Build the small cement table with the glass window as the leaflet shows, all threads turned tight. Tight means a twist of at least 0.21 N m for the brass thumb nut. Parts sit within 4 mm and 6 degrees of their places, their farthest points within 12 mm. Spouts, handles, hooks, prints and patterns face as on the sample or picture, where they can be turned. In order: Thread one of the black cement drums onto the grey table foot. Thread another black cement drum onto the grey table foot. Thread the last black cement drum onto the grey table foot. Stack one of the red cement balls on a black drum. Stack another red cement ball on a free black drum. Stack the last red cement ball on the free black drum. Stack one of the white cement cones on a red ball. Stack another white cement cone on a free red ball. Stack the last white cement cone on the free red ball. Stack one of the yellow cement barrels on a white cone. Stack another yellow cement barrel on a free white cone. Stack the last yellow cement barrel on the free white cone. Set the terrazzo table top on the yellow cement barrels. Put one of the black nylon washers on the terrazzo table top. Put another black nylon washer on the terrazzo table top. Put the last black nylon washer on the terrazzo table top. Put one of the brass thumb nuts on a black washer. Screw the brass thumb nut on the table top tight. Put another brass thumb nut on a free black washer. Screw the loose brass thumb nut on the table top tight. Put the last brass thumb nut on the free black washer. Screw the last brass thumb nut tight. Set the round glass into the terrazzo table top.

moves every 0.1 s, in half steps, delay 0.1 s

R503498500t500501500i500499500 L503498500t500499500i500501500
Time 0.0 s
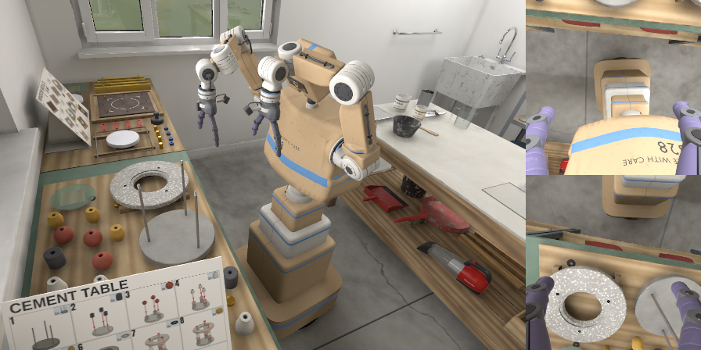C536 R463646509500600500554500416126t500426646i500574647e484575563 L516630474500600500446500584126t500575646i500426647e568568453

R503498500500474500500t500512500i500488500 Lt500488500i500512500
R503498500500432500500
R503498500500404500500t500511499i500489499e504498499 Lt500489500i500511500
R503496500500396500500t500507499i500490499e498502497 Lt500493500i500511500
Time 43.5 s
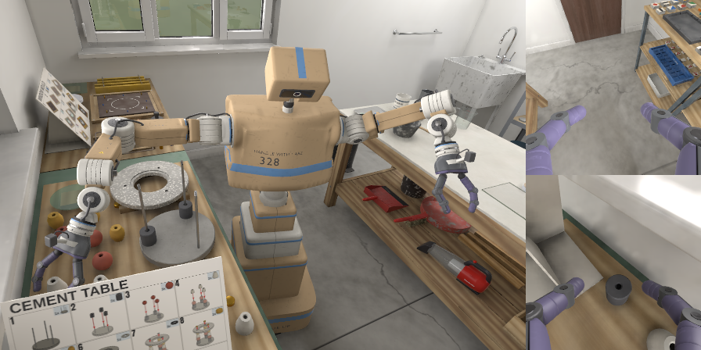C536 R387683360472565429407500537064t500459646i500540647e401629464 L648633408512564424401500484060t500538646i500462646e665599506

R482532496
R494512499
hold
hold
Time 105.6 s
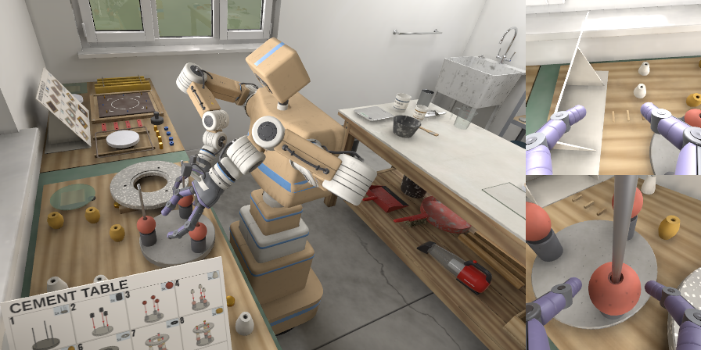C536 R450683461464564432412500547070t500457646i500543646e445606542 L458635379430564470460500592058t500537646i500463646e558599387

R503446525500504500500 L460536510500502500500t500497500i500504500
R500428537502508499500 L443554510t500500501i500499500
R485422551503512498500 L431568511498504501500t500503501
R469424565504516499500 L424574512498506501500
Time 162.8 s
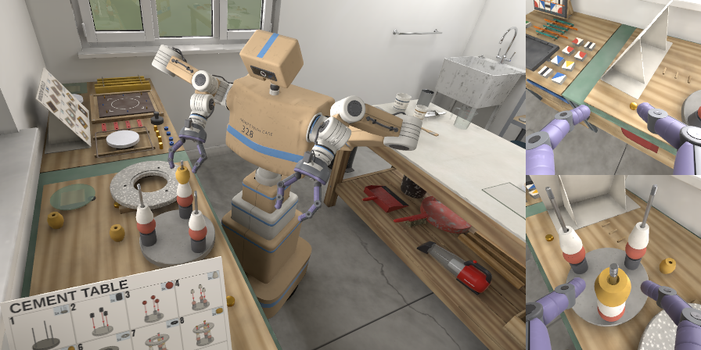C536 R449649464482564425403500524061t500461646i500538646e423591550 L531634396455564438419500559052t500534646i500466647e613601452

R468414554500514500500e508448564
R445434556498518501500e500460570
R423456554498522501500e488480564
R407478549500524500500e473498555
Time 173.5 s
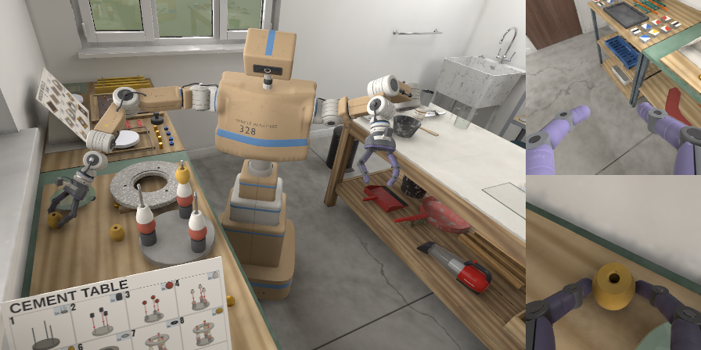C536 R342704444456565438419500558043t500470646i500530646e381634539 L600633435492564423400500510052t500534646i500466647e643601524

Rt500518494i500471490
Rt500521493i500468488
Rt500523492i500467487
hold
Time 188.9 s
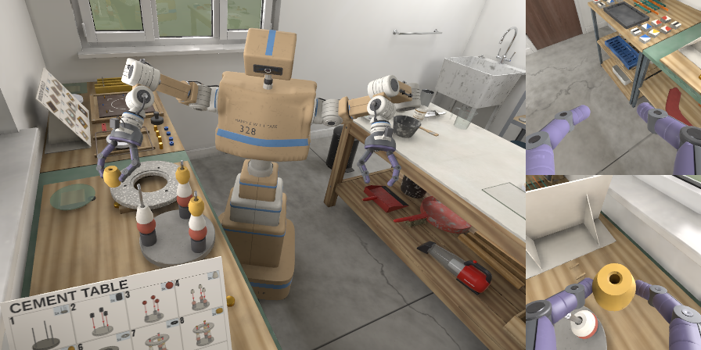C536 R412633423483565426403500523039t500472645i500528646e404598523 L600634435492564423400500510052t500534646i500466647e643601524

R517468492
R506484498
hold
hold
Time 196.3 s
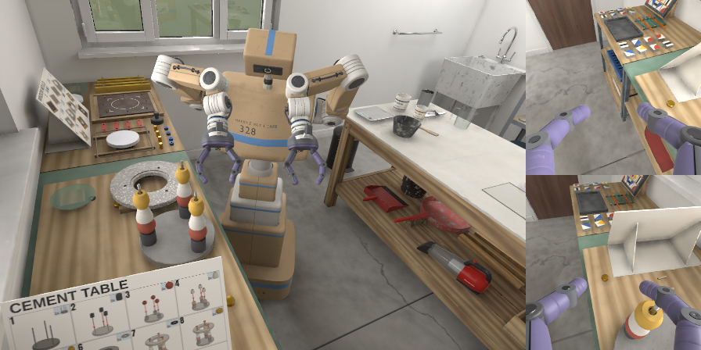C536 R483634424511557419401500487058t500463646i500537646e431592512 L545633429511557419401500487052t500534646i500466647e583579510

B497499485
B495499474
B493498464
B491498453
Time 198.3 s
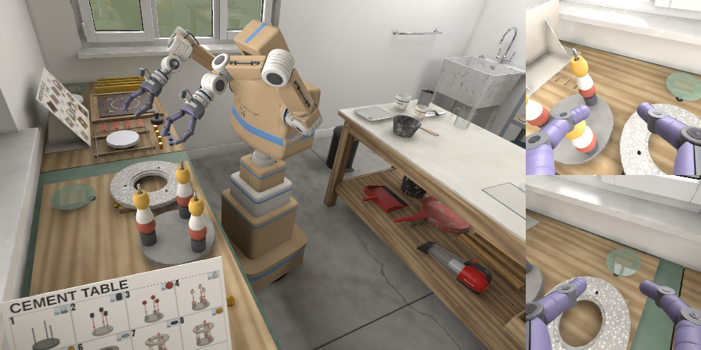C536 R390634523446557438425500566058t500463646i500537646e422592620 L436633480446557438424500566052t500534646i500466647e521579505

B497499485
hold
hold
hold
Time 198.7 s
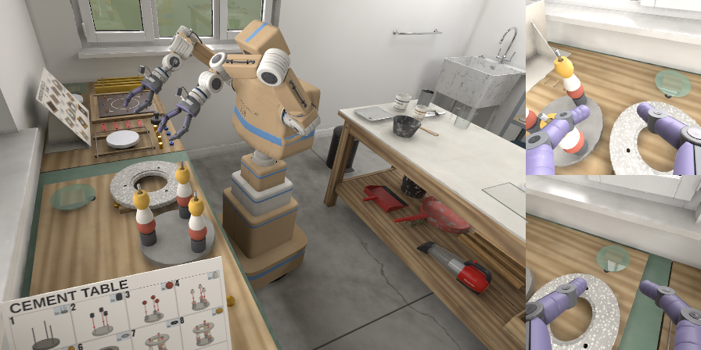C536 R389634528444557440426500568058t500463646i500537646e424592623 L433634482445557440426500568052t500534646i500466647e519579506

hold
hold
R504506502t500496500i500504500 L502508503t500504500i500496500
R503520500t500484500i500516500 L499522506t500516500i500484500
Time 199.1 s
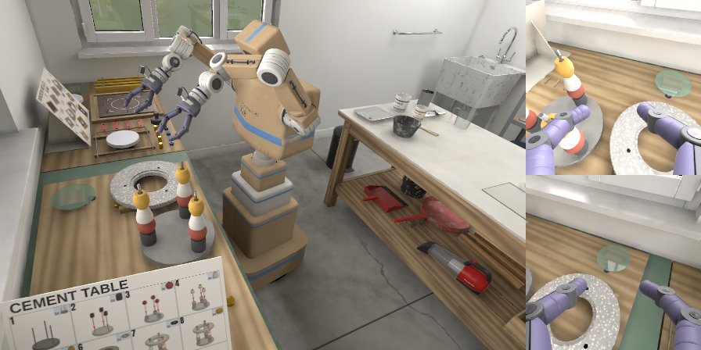C536 R389634527444557440426500568059t500462646i500537646e424592623 L433634482445557440426500568053t500535646i500466647e519579505

R504544499t500479500i500524500 L496544508500502500500t500526500i500473500
R506564498t500482500 L496562511t500521500
R506580498t500490500 L498580511500504500500t500513499
R509590498i500504500 L502590513500504500500t500504500
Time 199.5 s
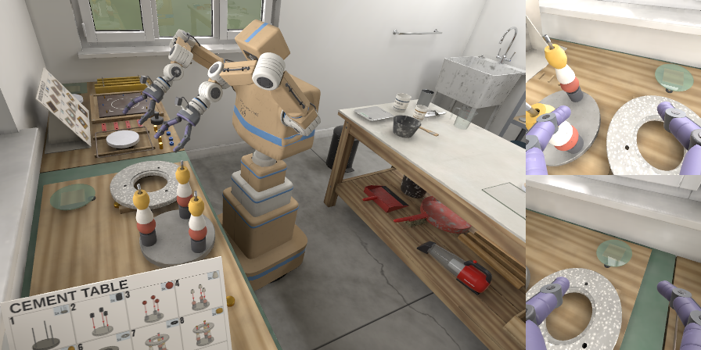C536 R390647527444557440426500568103t500440646i500560647e420597621 L432647484444557440427500569103t500560646i500440647e514583504

R509596498t500498500 L508598517502502499500
R510596497 L510598520
R508596497 L507596520500498500500
R506596495 L503594518500496500500e447556522
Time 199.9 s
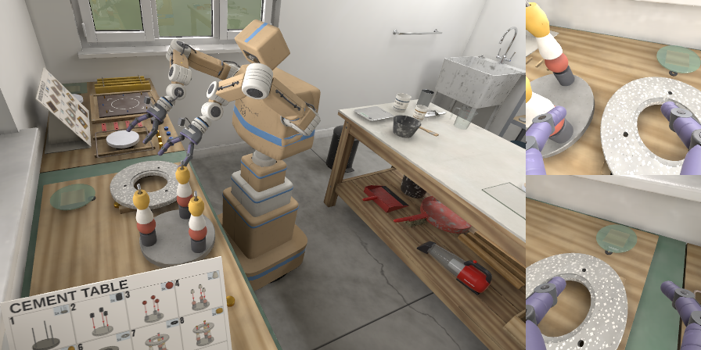C536 R391668526444557440427500568106t500439646i500561647e416608617 L433668488444558441428500569106t500561646i500439647e504593504

R504588495 L496586508
R502574493 L493574500498498501500
R501548494 L494552495
R500528497 L496530495
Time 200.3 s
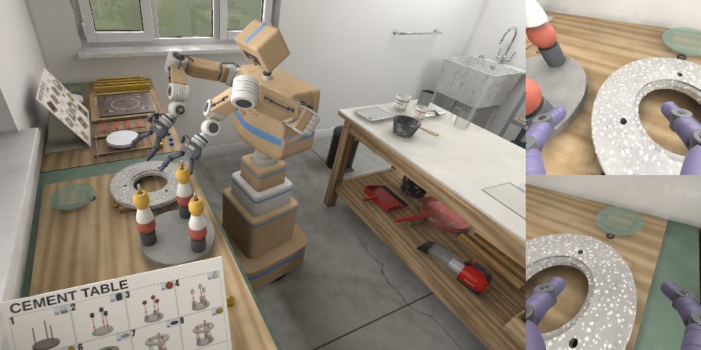C536 R391684524444557440427500568106t500438646i500561647e414618614 L431684488445557439426500568106t500561646i500439647e496604507

R502510499 L500510497
hold
hold
hold
hold
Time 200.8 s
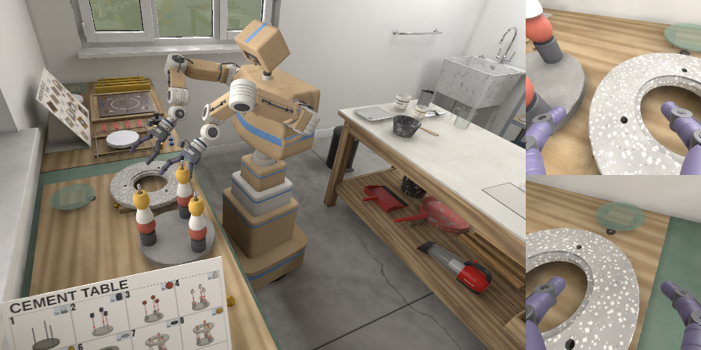C536 R391686524444557440426500568106t500438646i500561647e414619614 L431686488444557440426500568106t500561646i500439647e495605507

R503496500
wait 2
R499502496 L498504497
R494512492 L492514493
R488526484 L488526487e491534484
R484536482 L482534483e491546474
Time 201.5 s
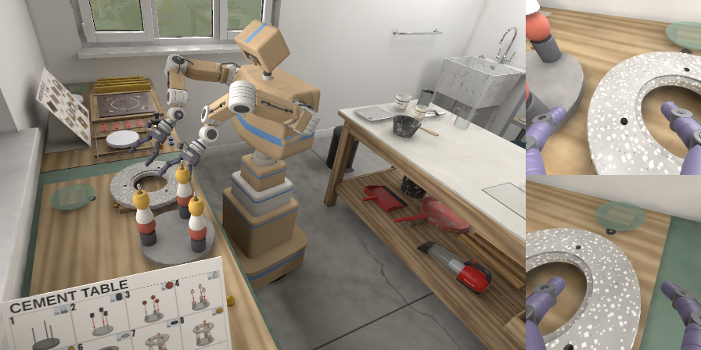C536 R389689522444557440426500568106t500438646i500561647e414622612 L429689486445557440426500568106t500561646i500439647e494608506

R486538485 L486540485e491554472
R494538492 L493538490501500502500e492552476
R499534496500500500500 L499534496e497540482
R502530499 L502528499
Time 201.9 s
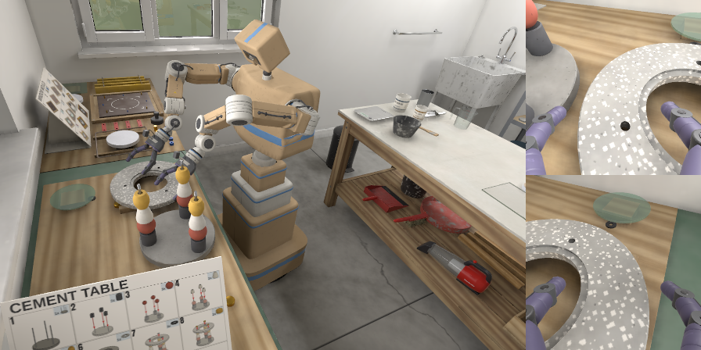C536 R387698520444557440426500568106t500438646i500561647e415627610 L426698483445558440426500567106t500561646i500439647e493618501

R501524502 L501524502
R502518503 L501520502e497528492
hold
R503500500
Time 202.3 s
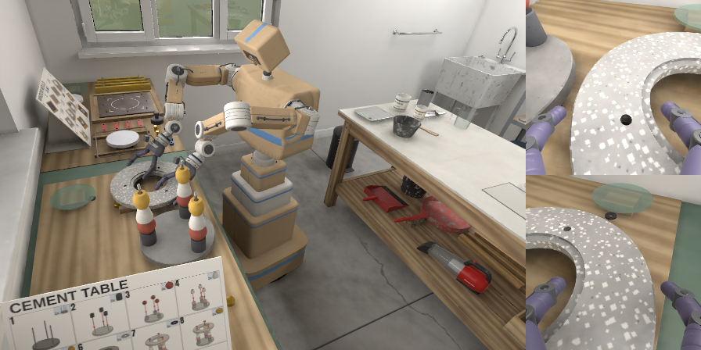C536 R387702520444557440426500568106t500438646i500561647e415630609 L426702483445557440426500568106t500561646i500439647e492623500

L504496502
hold
Rt500506500i500495500 Lt500494500i500505500
hold
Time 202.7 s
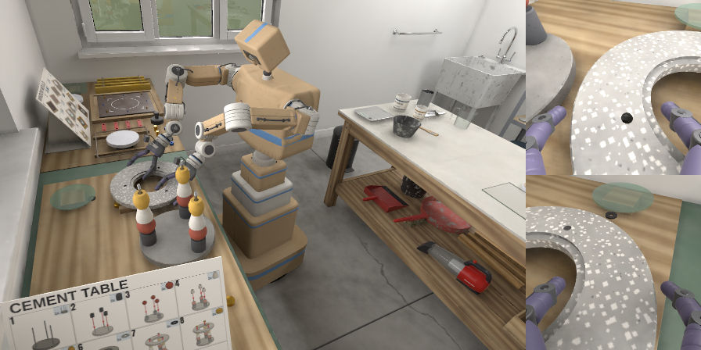C536 R387702520444557440426500568104t500440646i500561647e415630609 L426702484444557440426499568104t500560646i500440647e492623500

Li500505500
Ri500495500 Li500505500
Ri500495500 Li500505500
Rt500501500i500495500 Lt500499500i500505500
Rt500503500i500495500 Lt500497500i500505500
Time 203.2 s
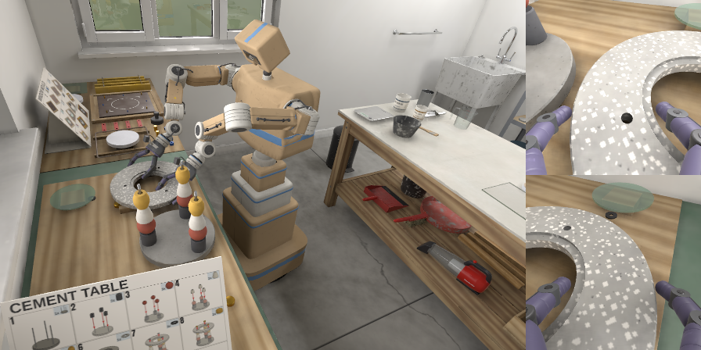C536 R387702520444557440426500568092t500445646i500553647e415630609 L426702484444557440426499568092t500555646i500447647e492623500

Rt500504500i500495500 Lt500497500i500505500
Ri500495500 Lt500496500i500505500
Rt500503500i500495500 Lt500497500i500505500
Rt500503500i500499500 Lt500497500i500500501
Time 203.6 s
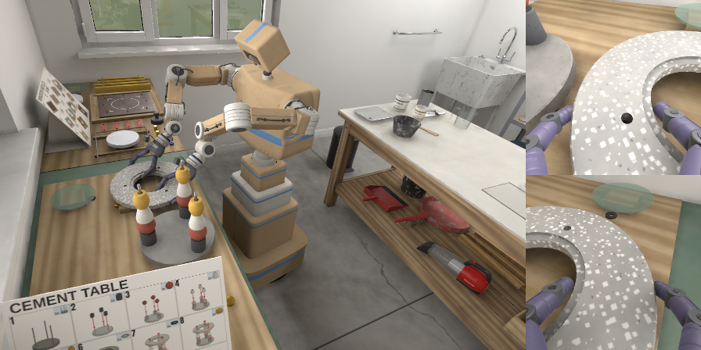C536 R387702520444557440426500568084t500448646i500549647e415630609 L426702483444557440426499568084t500552646i500451646e492623500

Rt500503500i500501500 Lt500497500i500499500
Rt500503500 Lt500501500i500501500
Rt500504500 Lt500490500i500518499
Rt500499500i500499500 Lt500479498i500535495
Rt500510500i500482499 Lt500470495i500546489
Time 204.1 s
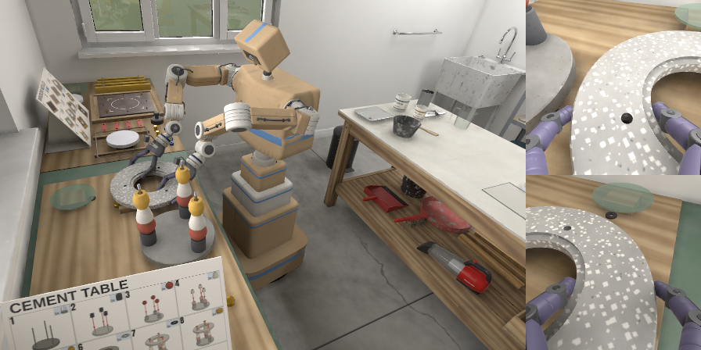C536 R387702520445557440426500568082t500452646i500550647e415630609 L426702483444557440426499568080t500549646i500453647e492623500

Rt500522498i500465495 Lt500470495
Rt500530495i500454489 Lt500469494i500546487
hold
Rt500531494i500454488
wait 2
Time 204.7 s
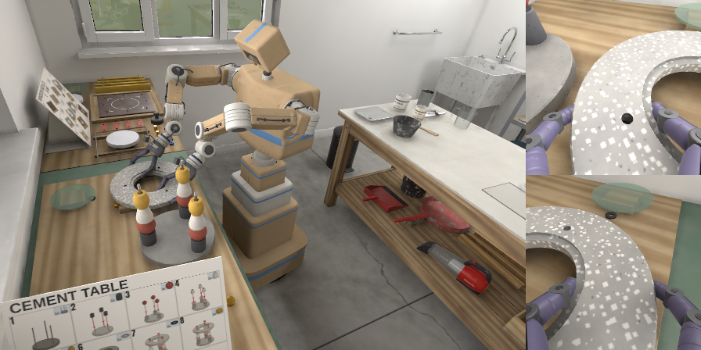C536 R387702520444557440427500568076t500454646i500547646e415630609 L426702484444557440426500568077t500547646i500453647e492623500

hold
hold
L501496502
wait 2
R503490500 L501490502
R503482500 L501482502
R503468500 L501468502
R503450500 L503450500
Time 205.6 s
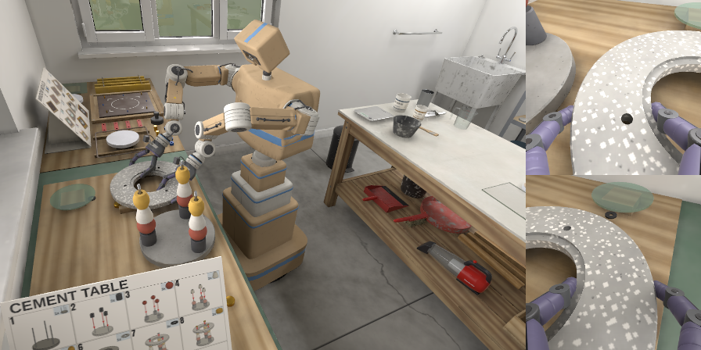C536 R387701520445558440427500568076t500454646i500547646e415629609 L426702483445558440426500568077t500547646i500453647e493621500

R507434502 L505436504
R505418504 L505420504
R505410504 L505410504
R504404502 L502402503
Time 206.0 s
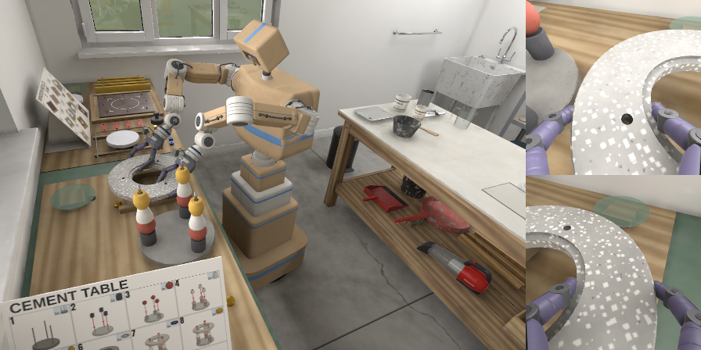C536 R387686520444558440427500568076t500454646i500547646e415620611 L426686484444558440426500568077t500547646i500453647e496611499

R504404502 L501402502e524446502
R504402502 L502402503e526436515
R504402502 L504402502e528438517
R504402502 L504402502e528448511
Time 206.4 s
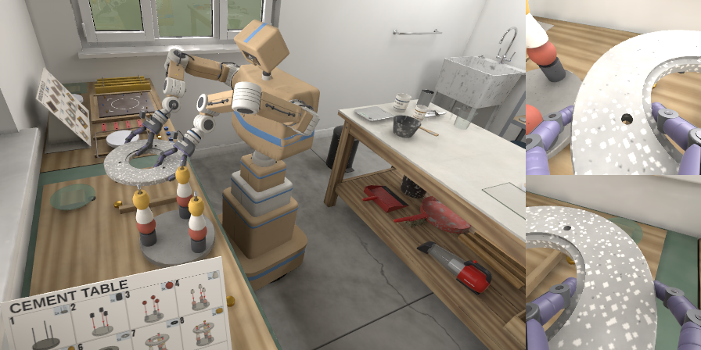C536 R387670520444558440427500568076t500454646i500547646e417610614 L426670484445558440426500568077t500547646i500453647e502598501

R504404502 L503404500e528456511
R503402500e522456503 L501400502e531450522
R504404502e524458502 L502402503e530454523
R502402506e524460502 L500402503498502501500e526464518
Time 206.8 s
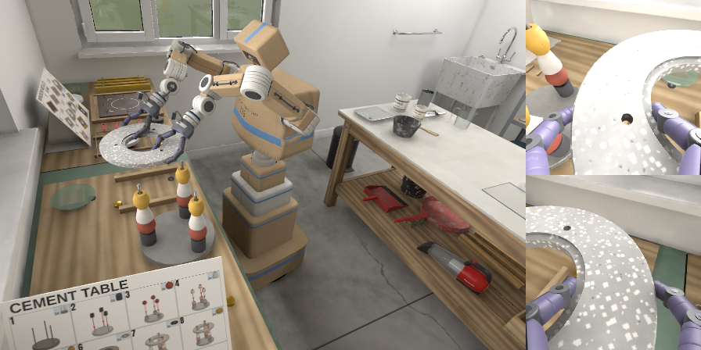C536 R387651519444558440427500568076t500454646i500547646e422600615 L426651483445558440426500568077t500547646i500453647e509587505

R495408516500508500500e526464498 L482408503500510500500e520478510
R486418528500518500500e528468491 L460418503500518500500e506494498
R477442537498528501500e525478487 L437442502500528503500e492512489
R472462543498534501500e524486482 L422462503500534503500e482524486
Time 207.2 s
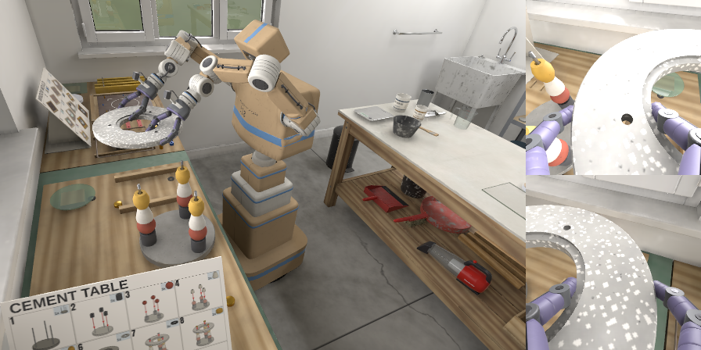C536 R384634523439558445433500574076t500454646i500547646e427592615 L420634484440558445433500574077t500547646i500453647e512584505

R474482542500532500500e519496478 L424482504498534501500e474530492
R479488536500528500500e514498479 L432486506500530503500e472528496
R487492527500520503500e510502483 L456492508500520503500e476524498
R498492517500512503500e505504486 L478492507500512503500e483518500
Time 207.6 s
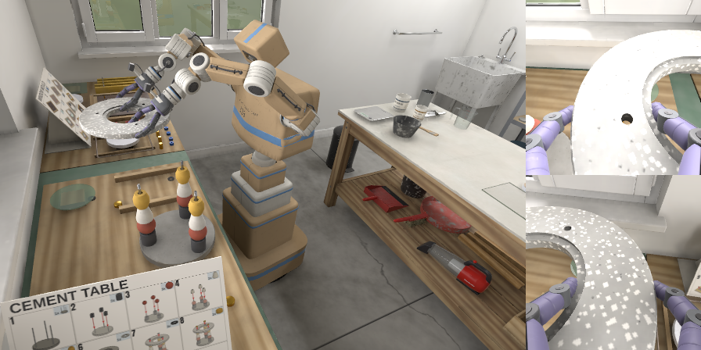C536 R377632531429558460451500587076t500454646i500547646e431591612 L404632484429558460451500587077t500547646i500453647e508589504

R502494509e501506492 L494490505e488512501
Re501504494 Le490508503
L504492502
hold
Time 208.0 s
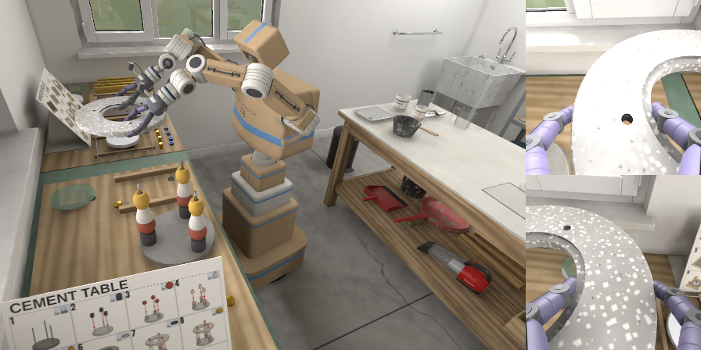C536 R377632532427557463455500589076t500454646i500547646e431591611 L401632485427558463454500589077t500547646i500453647e507590504

B500501501
B501507509
R507492502 B503518524
B505530541
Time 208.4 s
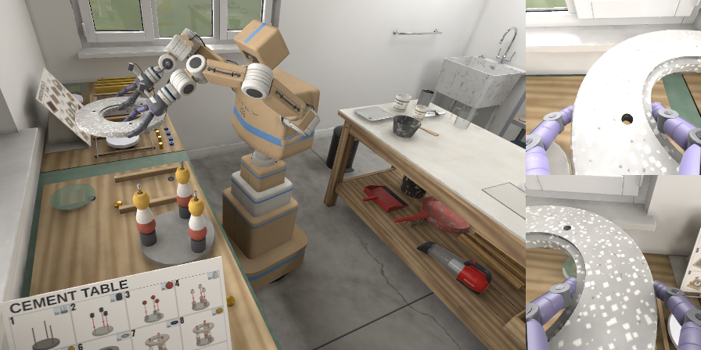C536 R378632529428557461453500588076t500455646i500547646e432591605 L403632482428558461453500588077t500547646i500454647e512590500

B506541555
B506548564
B506551569
L504490509498500501500 B506549566
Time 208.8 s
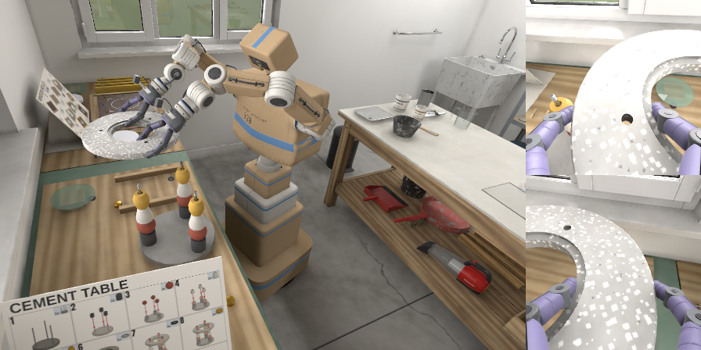C536 R400632489435558450439500579076t500454646i500547646e441591572 L433632446435558450439500579077t500547646i500453647e538590482

L503490510 B506542557
B505533545
B503521529
hold
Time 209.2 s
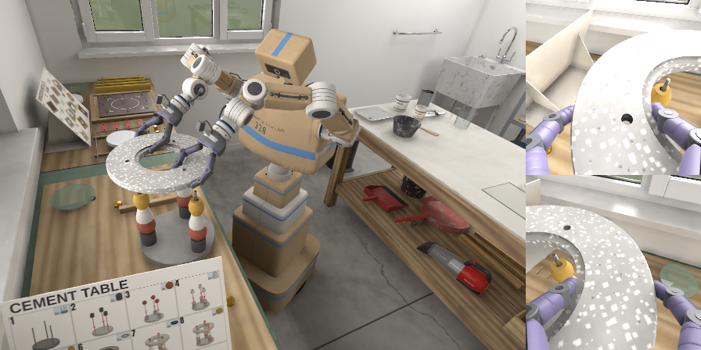C536 R426632456443557441428500569076t500454646i500547646e451591549 L465632419443557441427500569077t500547646i500453647e559590473

hold
hold
hold
hold
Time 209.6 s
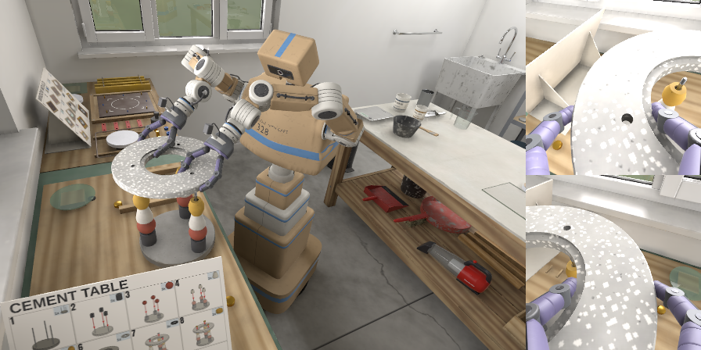C536 R426632456444557440427500568076t500454646i500547646e451591548 L465632420444557440427500568077t500547646i500454647e560590473

hold
hold
hold
R505498506500500500500 L506498505500500500500
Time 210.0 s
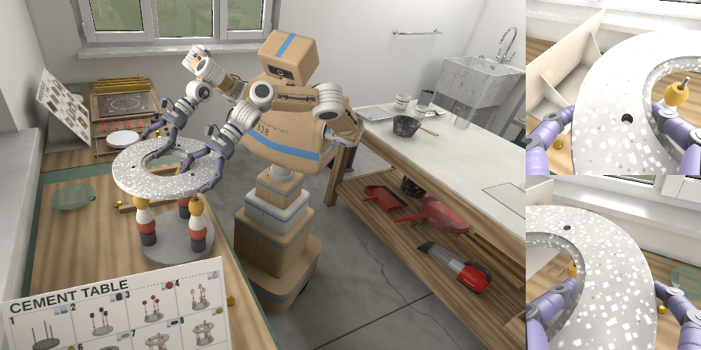C536 R427632455444557440427500568076t500454646i500547646e451591548 L466632419444557440427500568077t500547646i500454647e560590472

R508506504e504506492 L510506503
R511516502e506506491 L513518500502500499500
R511522502502498499500e503508490 L511522502
R507522502e497512490 L510522503
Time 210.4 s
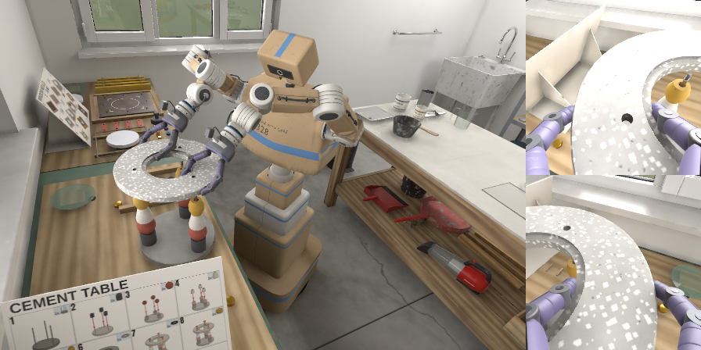C536 R428635455444558441427500569076t500454646i500547646e452592547 L467636419445558441427500568077t500547646i500454647e561591471

R504520505e494514489 L506520505
R502514506e496512491 L504514505
R505512506e497512492 L504512505
R504508505e498510491 L504506505
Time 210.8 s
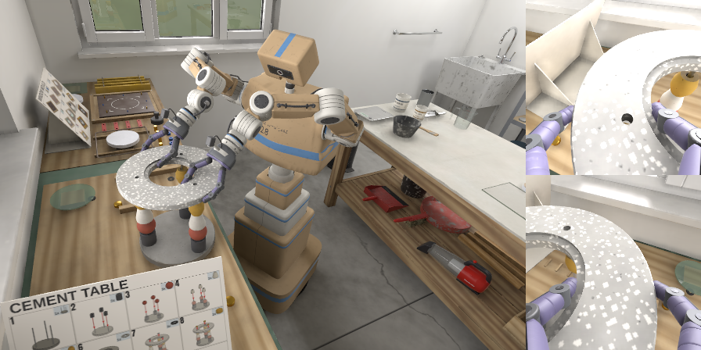C536 R428641455445559441427500568076t500454646i500547646e450594547 L467641418445558441427500568077t500547646i500454647e561593469

R504504505e500508493 L505504504
R504498505e500506493
Re502506493
L504490505
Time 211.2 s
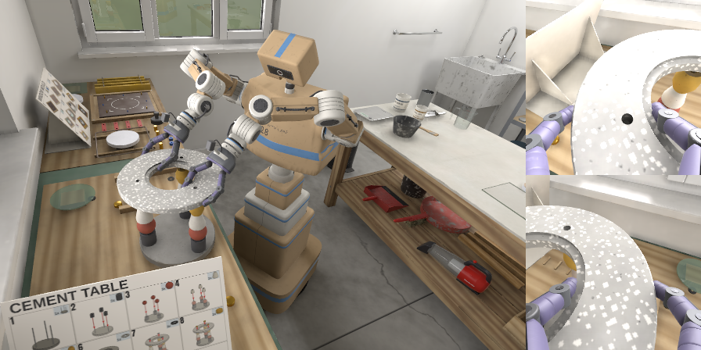C536 R428643455445559441427500568076t500454646i500547646e450594546 L468643418445558441427500568077t500547646i500454647e561593468

hold
L504492505
hold
R505492506
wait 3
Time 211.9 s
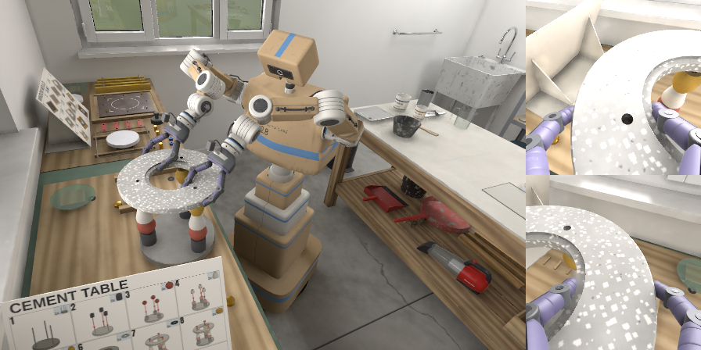C536 R428643455445559441427500568076t500454646i500547646e450594546 L468643419445558441427500568077t500547646i500454647e561593468

R505496504 L505496504
R505502504 L505502504
R504510505 L504510505
R504514505 L502514503
R504512505 L502512503
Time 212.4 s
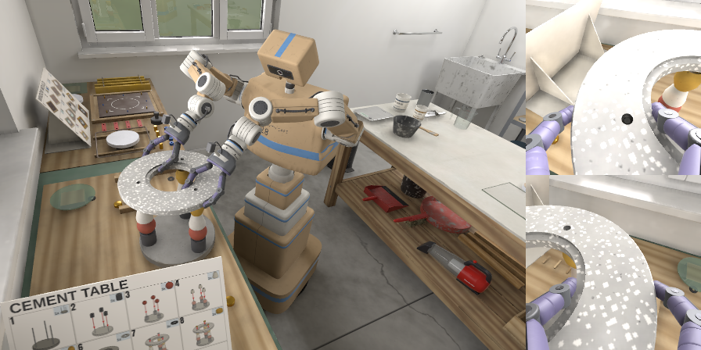C536 R428646455445559441427500568076t500454646i500547646e449596546 L468646419445559441427500568077t500547646i500454647e560595467

R504506505 L504506505
R505502506 L504500505
R505498506 L504498505
hold
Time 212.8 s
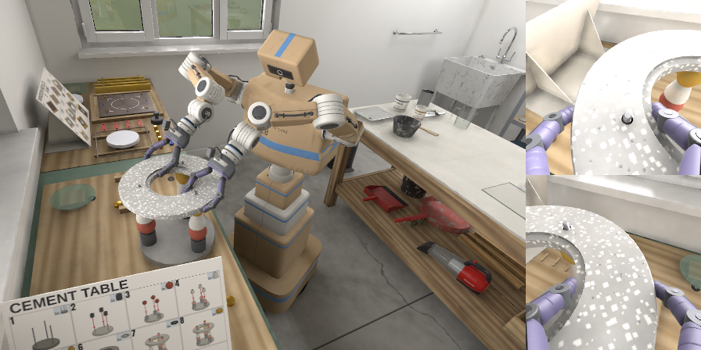C536 R428649455445559441427500568076t500454646i500547646e448597545 L468649418445558441427500568077t500547646i500454647e560596467

R504494505
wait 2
R502498503t500516498i500475497 L502498503t500484499i500525497
Rt500501500i500500501 Lt500499500i500500501
R502498503t500498500i500502500 Lt500502500i500498500
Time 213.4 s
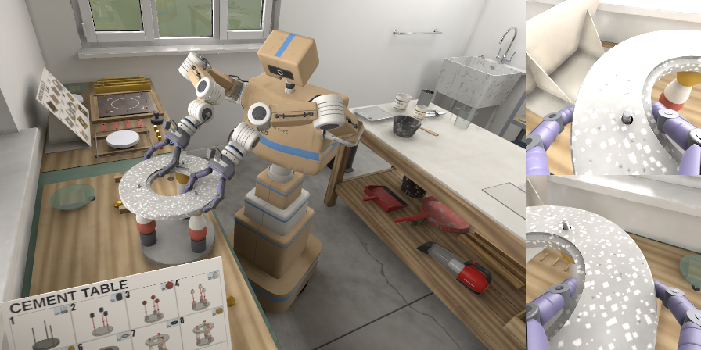C536 R428649455444558441427500568077t500454646i500548646e448597545 L468649419444558441427500568078t500548646i500453647e560596466

Rt500496500i500504500 Lt500504500i500496500
Rt500489500i500509500 Lt500510500i500491500
Rt500488500i500510500 Lt500510500i500490500
Rt500493500i500505500 Lt500506500i500494500
